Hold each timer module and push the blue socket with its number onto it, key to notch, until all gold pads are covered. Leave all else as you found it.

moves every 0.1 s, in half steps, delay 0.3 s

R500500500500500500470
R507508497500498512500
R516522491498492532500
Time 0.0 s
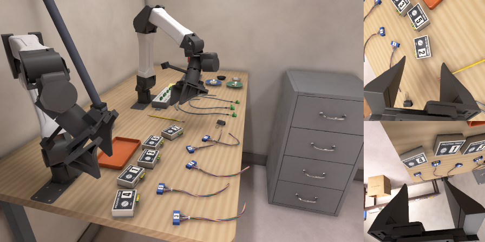C527 R456592367565576500512490599075 L495593464477579444456543579075

R530534481495490546500
R539546475494488552500
R539552475494488554500
R530550481494488554500
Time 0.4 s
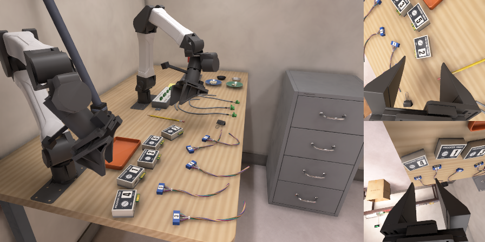C527 R459595366551586502509493599045 L495593464477579444456543579075

R516542489496488556500
R503534494496488556500
R498522498496492544500
R498510500498496524500
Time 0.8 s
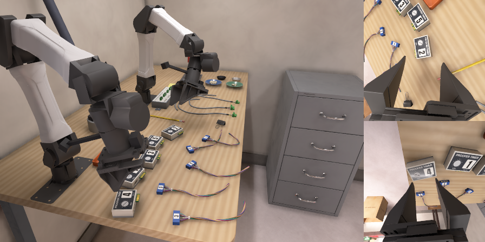C527 R464604362518598501503498600045 L495593464477579444456543579075

R498504500
hold
hold
R496510499
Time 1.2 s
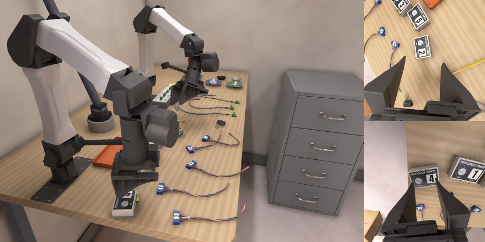C527 R464607362499600500499500600045 L495593464477579444456543579075

R494522499502502500500
R494532497502502498500
R496532497502502498500
R498528498
R498520498
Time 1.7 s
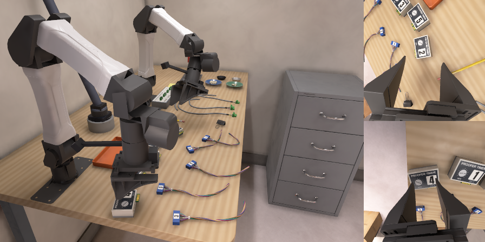C527 R464609362499600501500499600045 L495593464477579444456543579075

R504514499501500496500
R510512500501500494500
R525512495498502489500
R548512485495506481500
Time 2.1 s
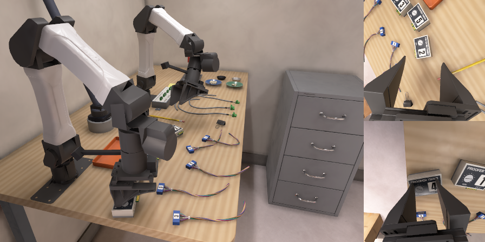C527 R463613361500600501501499600045 L495593464477579444456543579075

R559512481496512477500
R561512481494516477500
R561512481494516477500
R560512483494514478500
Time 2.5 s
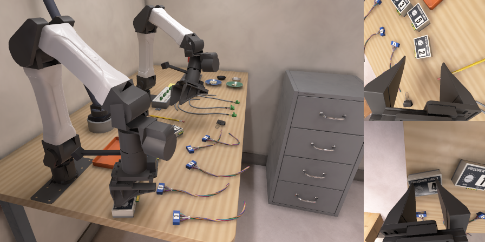C527 R464614361500600501503499600045 L495593464477579444456543579075

R545510486497512483500
R522506492499508494500
R511500498501504496500
R506492499500504498500
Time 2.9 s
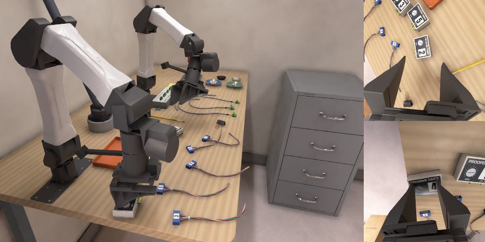C527 R465614361500600499514501599045 L495593464477579444456543579075

R506478501
R504464501
R502468500
R502480502
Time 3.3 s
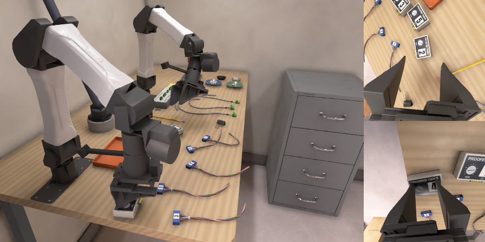C527 R465613361499600502514499599045 L495593464477579444456543579075

hold
hold
R504498501500500500500 L498500498501504496460
R525502497502498502500 L490506486504524478460
